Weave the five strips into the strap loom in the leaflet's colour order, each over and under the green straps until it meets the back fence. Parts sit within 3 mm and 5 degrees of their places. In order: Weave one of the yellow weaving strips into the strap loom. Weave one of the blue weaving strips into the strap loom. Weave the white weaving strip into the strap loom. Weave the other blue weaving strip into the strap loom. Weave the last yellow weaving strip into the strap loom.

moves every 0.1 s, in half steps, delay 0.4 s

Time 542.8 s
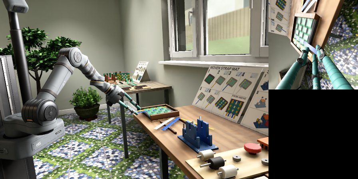C510 R495586548569570520490537408031e425500490

R477522493
R503516500498500501500
R522506505
R530500509
R527500509
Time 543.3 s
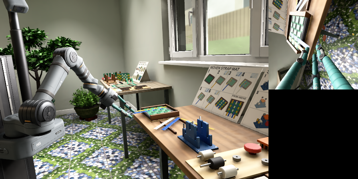C510 R485590545568570520489537408031e419500489

R521500507
R515500503
hold
hold
hold
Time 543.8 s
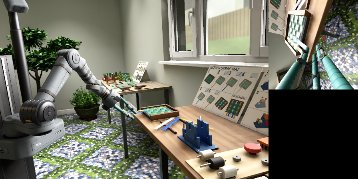C510 R490592547568571519489536407031e422501491

hold
R491484495500500500503
R483464488
R487444480500498500500
R501436469500496500500
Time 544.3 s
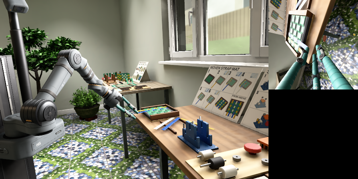C510 R491592547568571519489536407031e423502491

R518454452500490500500
R529480441498482501500
R537494434498478501500
R537498434500476503500
R536500433500476503500
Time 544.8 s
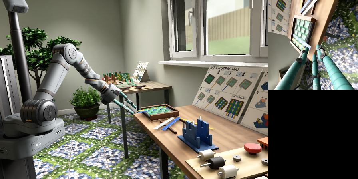C510 R489581543568570521491536407034e420494484

R537500432500478500500
R537502434500478500500
R536502436500476503500
R537500434500476503500
R539500433500478500500
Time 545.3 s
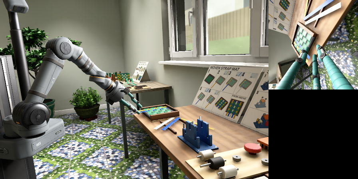C510 R498578526562571533509536407034e422490466

R537498434500478500500
R536500436500478500500
R536510436498478501500
R533518435498480501500
R526520449500484500500
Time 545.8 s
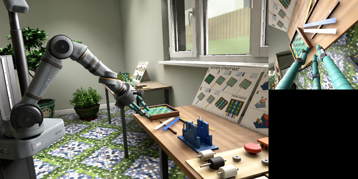C510 R509578508553572545529535411034e428490452

R518520465500490500500
R509512483
hold
hold
hold
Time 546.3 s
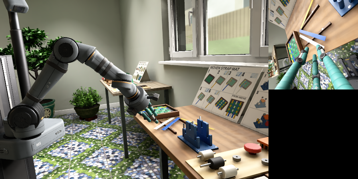C510 R517581491542572554545535418034e439494442

hold
hold
R502516503
R506530508
R506532508502500499500
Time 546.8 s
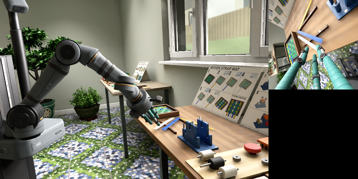C510 R519582489542572555546535419034e440495441

R505526506
R502518503
R502510503
R501504502
hold
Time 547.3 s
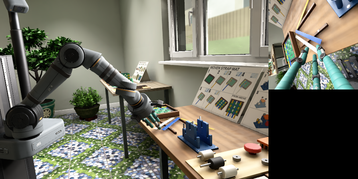C510 R520588490542572555547535419034e443498441

hold
R500500500500500500486
hold
hold
hold
hold
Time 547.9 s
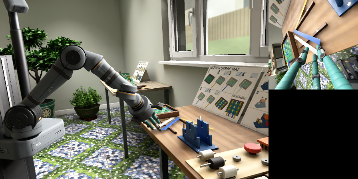C510 R520590491542572555547535419034e444500442

hold
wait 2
R501482492
R503462488
R501448489
R499446496500502500500
